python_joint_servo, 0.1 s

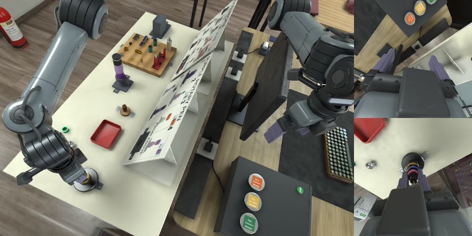R joints 24 27 18 45 -53 -70 -94, 479 -534 965, 0 0 -100, 89 46 1, 27. L joints 35 -12 -20 74 7 -110 17, 573 32 1181, 0 0 -100, 0 -100 0, 94. Torso joints 706. Base. Camera 698 -355 1610, -46 23 -86, 28 95 11
right.servo_j([0.412, 0.478, 0.318, 0.793, -0.929, -1.215, -1.649])
right.gripper.move(0.027)
left.servo_j([0.603, -0.207, -0.357, 1.292, 0.115, -1.927, 0.301])
left.gripper.move(0.094)
torso.move(0.706)
base.move(0.000, 0.000, 0.000)

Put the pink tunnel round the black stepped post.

right.gripper.move(0.041)
